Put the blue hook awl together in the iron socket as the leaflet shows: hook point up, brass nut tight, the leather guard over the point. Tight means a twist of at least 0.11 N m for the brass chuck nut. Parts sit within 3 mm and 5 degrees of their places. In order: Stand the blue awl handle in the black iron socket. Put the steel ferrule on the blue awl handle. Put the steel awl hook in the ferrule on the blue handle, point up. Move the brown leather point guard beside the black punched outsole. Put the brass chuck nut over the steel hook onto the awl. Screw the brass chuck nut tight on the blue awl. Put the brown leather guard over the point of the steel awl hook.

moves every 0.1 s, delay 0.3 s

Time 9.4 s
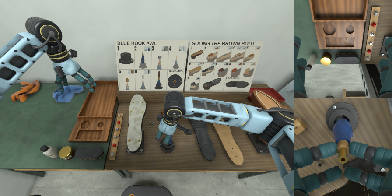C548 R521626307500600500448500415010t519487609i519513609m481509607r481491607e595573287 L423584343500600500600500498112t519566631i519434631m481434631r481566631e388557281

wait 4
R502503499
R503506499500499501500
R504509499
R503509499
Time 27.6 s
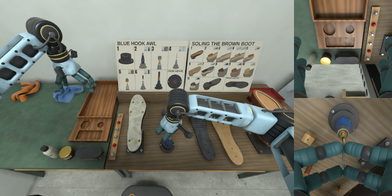C548 R523623308500600501423501436000t519493609i519509609m481507608r481492608e597573286 L423584343500600500600500498112t519566631i519434631m481434631r481566631e388557281

R501505499501500500500
R501506499
R501507499
R500508499
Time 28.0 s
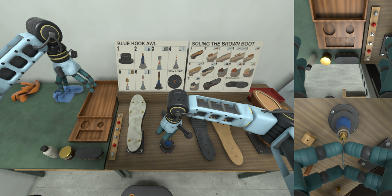C548 R524624308500600501423501436000t519493609i519509609m481507608r481492608e597574286 L423584343500600500600500498112t519566631i519434631m481434631r481566631e388557281

R500506499
hold
hold
hold
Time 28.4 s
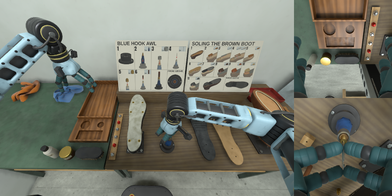C548 R524627308500600502423501436000t519493609i519509609m481507608r481492608e597575286 L423584343500600500600500498112t519566631i519434631m481434631r481566631e388557281

Ri500499500r500500501
Rt500497505i500504507m500506508r500494508
Rt500480518i500522519m500524520r500477520
Rt500458523i500544523m500546524r500455523
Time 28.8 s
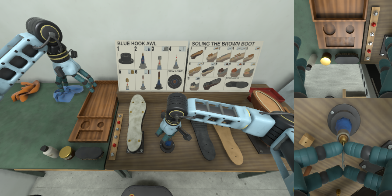C548 R524628308500600502423501436000t519493609i519508609m481507608r481492608e597575285 L423584343500600500600500498112t519566631i519434631m481434631r481566631e388557281

Rt500448516i500548516m500549516r500452516
Ri500537506r500464506
hold
Rt500492498i500512498m500512498r500488498
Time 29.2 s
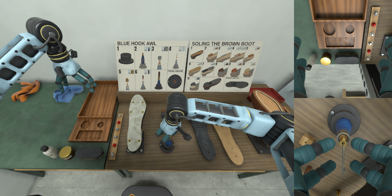C548 R524628308500600502423501436052t519465631i519534630m481534630r481466630e597575285 L423584343500600500600500498112t519566631i519434631m481434631r481566631e388557281

hold
R501498499t500504499i500496499m500496499r500504499
R501492499t500512500i500489500m500489500r500511500
R501484499t500512500
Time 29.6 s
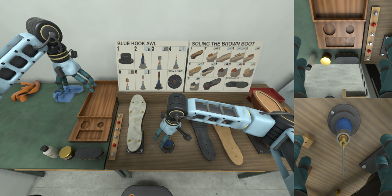C548 R524628308500600502423501436111t519436632i519563632m481562632r481438632e597575285 L423584343500600500600500498112t519566631i519434631m481434631r481566631e388557281

R500475499t500511500i500489500m500489500r500511500
R500467500t500511500i500489500m500490500r500510500
R500457506t500511500i500489500m500490500r500510500
R500452515500501500500t500511500i500489500m500490500r500510500
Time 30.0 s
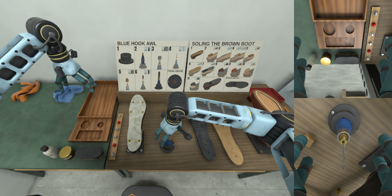C548 R524626308500600502423501436094t519445631i519555632m481555632r481445632e597574286 L423584343500600500600500498112t519566631i519434631m481434631r481566631e388557281

R500470533499504500500t500511500i500489500m500490500r500510500
R499496549499508500500t500511500i500489500m500489500r500510500
R499521559499510500500t500512500i500489500m500489500r500511500
R499534562500511500500t500512500i500488500m500489500r500511500
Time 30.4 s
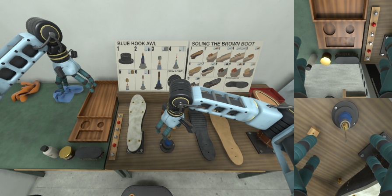C548 R524612310500600502423502437070t519458631i519544632m481544632r481456632e596569288 L423584343500600500600500498112t519566631i519434631m481434631r481566631e388557281

R499540561501510500500t500511499i500488499m500488499r500512499
R499542560501510500500t500506499i500494499m500489499r500512499
R500541557501509500500t500504500i500494500m500494500r500506500
R500539554502509500500i500496500m500495500r500505500
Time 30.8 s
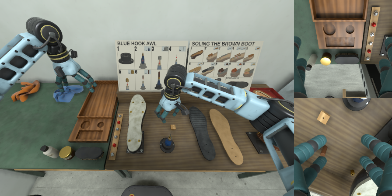C548 R523615328500600500417500445044t519471631i519531632m481533632r481467632e590569292 L423584343500600500600500498112t519566631i519434631m481434631r481566631e388557281

R501532544502507500500t500505499i500492498m500493498r500506498
R501524533502505500500t500501500i500499500m500499500r500501500
R501514518502503500500i500499500m500499500r500501500
Ri500501501m500501501
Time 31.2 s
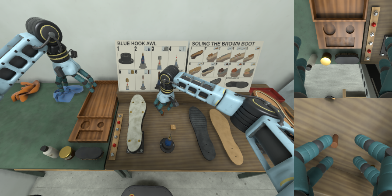C548 R522629348500600498411499454029t519478631i519523631m481523631r481477631e578572296 L423584343500600500600500498112t519566631i519434631m481434631r481566631e388557281

hold
Rt500499500
hold
R501502500
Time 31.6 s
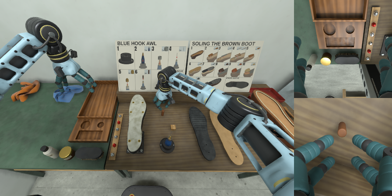C548 R522635357500600499409500458025t519480631i519521631m481521631r481479631e570573298 L423584343500600500600500498112t519566631i519434631m481434631r481566631e388557280

R501508500
R501515500
R501519499
R501520499
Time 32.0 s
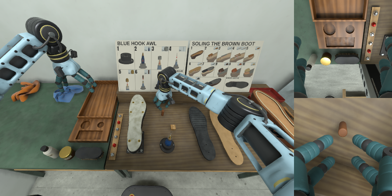C548 R522635357500600500409500459026t519479631i519521631m481521631r481479631e570573298 L423584343500600500600500498112t519566631i519434631m481434631r481566631e388557281

R501518499
R501516499501500500500
R501511498
hold
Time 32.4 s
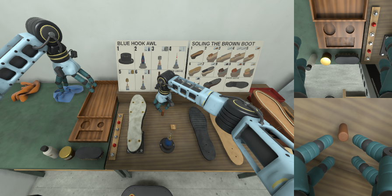C548 R522642357500600499409500459026t519479631i519521631m481521631r481479631e568576297 L423584343500600500600500498112t519566631i519434631m481434631r481566631e388557281

hold
hold
Rt500505500i500495500m500495500r500505500
hold
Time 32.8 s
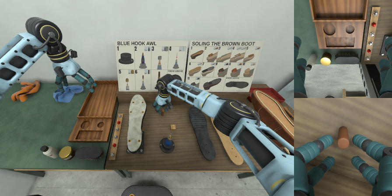C548 R523645357500600500409500459026t519479631i519521631m481521631r481479631e568577297 L423584343500600500600500498112t519566631i519434631m481434631r481566631e388557281

Rt500505500i500495500m500495500r500505500
Rt500505500i500495500m500495500r500505500
Rt500501500i500499500m500499500r500501500
Rt500504499i500493498m500493498r500506498
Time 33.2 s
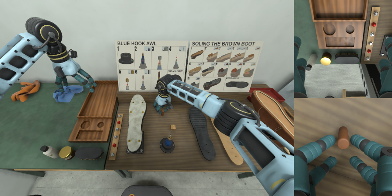C548 R523646357500600500409500459018t519483631i519517631m481517631r481483631e568577297 L423584343500600500600500498112t519566631i519434631m481434631r481566631e388557281

R501498499i500493497m500493497r500506497
R501493499t500505499i500492498r500506498
R503487497i500494498
R511483486
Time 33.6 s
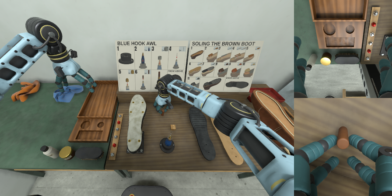C548 R523645357500600500409500459013t519485631i519514631m481513631r481487630e568577297 L423584343500600500600500498112t519566631i519434631m481434631r481566631e388557281

R522482471t500504498m500499500
R535483455
R544484444
R548486438
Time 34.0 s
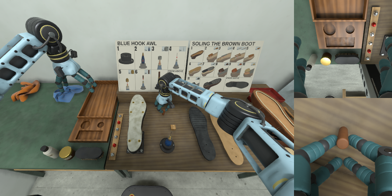C548 R524641355500600501409501459012t519486631i519514631m481508628r481492629e571576296 L423584343500600500600500498112t519566631i519434631m481434631r481566631e389557280

R549489436
R548496438
R545505442
R532517459
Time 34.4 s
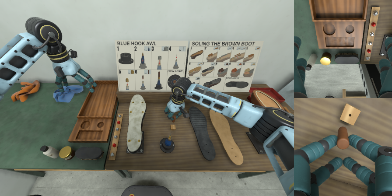C548 R538636337500600502409501459012t519486630i519514631m481508629r481492629e593575288 L423584343500600500600500498112t519566631i519434631m481434631r481566631e388557281

R518525477498500500500e514500483
R506527491
R501522497
hold
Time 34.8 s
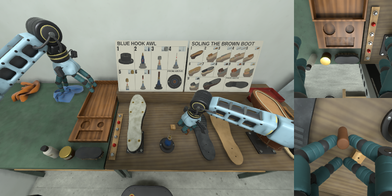C548 R551638320500600502409501459012t519486630i519514631m481508629r481492629e610573273 L423584343500600500600500498112t519566631i519434631m481434631r481566631e388557281

R500505498
hold
R500500499
hold
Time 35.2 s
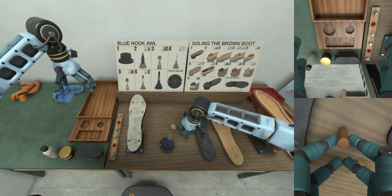C548 R552645319500600500409500459012t519486630i519514631m481508629r481492629e611574271 L423584343500600500600500498112t519566631i519434631m481434631r481566631e388557281

Rt500503499i500495498
Rt500501500i500498500
Rt500499500i500501500m500501500r500499500
Rt500497500i500503500m500504500r500496500
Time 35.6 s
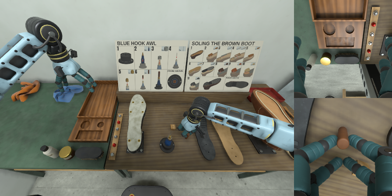C548 R552645319500600500409500459012t519486630i519514631m481508629r481492629e610575272 L423584343500600500600500498112t519566631i519434631m481434631r481566631e388557281

Rt500495500i500505500m500506501r500494501
Rt500493500i500507499m500510501r500491501
Rt500496501i500505500m500509502r500492502
Rm500508502r500493502
R501498499
